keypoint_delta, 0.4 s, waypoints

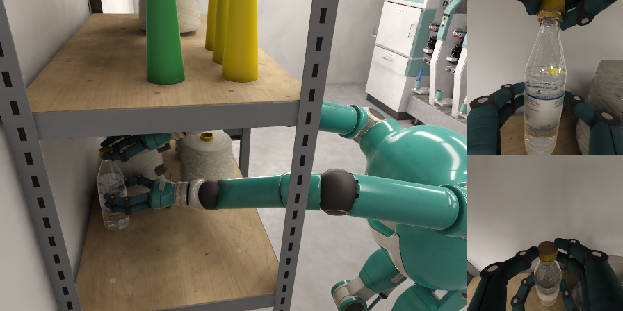R -272 403 731, -92 35 -15, -16 -1 99, 21, tips 0 -17 143, 12 22 147, -12 20 147. L -271 516 734, -100 0 2, 2 -1 100, 52, tips 0 33 145, 12 -36 147, -12 -36 147. Camera 615, 1 48 87, 100 -3 0

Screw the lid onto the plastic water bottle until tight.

R500501501498502516504503486t500513495i500484494m500484494 L500502502498500481500500512t500487498i500513497m500514497
